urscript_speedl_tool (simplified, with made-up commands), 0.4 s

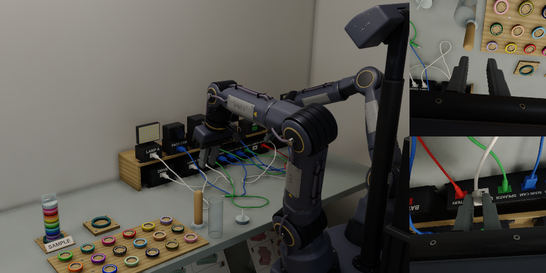R 262 689 1918, -30 82 49, -85 1 -52, 12. L 10 546 1322, -18 95 25, -80 0 -61, 25. Base. Camera 1593, 0 34 94, 100 0 0

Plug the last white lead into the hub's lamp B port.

right: speedl(in_tool([0.015, -0.001, 0.134, -0.12, -0.01, -0.18]), a=5)
right: rq_move(255)
left: speedl(in_tool([0.000, -0.001, 0.000, 0.00, 0.00, 0.00]), a=5)
left: rq_move(197)
set_base([0.000, 0.000, 0.000])
